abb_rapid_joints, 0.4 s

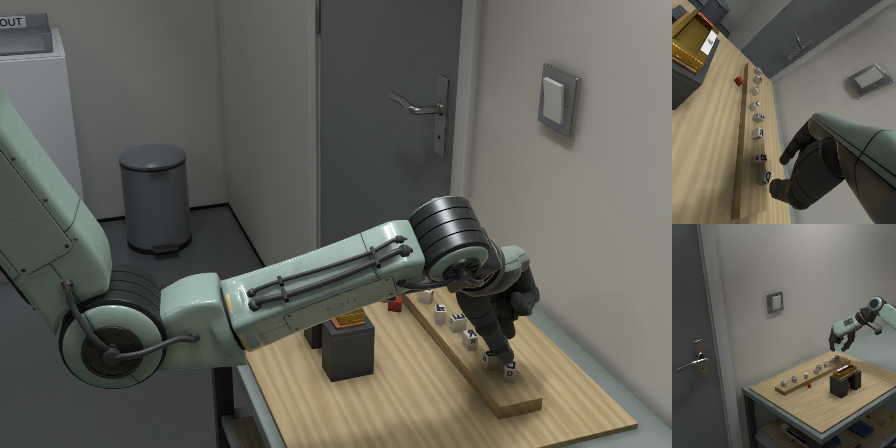R joints 15 20 88 34 -72 -72, 719 -51 91, 36 -12 -92, 61 78 14, 14, tips 20 33 148, 21 79 150, 8 53 90, -13 48 80. Torso joints 694. Base. Camera 151 -805 676, 37 83 -42, 91 -40 1
MoveAbsJ [14.9,20.2,88.3,33.9,-72.3,-72.2], vmax, fine, tool0;
g_MoveTo 14.1;
Set_thumb [19.5,32.8,148.4];
Set_index [20.6,79.1,149.9];
Set_middle [8.1,52.8,89.8];
Set_ring [-13.4,48.3,79.5];
Set_torso [694.5];
Set_base [0.0,0.0,0.0];

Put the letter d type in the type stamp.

MoveAbsJ [13.7,21.7,86.8,30.8,-73.6,-72.1], vmax, fine, tool0;
g_MoveTo 13.9;
Set_thumb [19.7,32.4,147.9];
Set_index [20.5,79.5,150.0];
Set_ring [-13.4,49.0,79.5];
Set_base [-0.2,0.0,0.0];
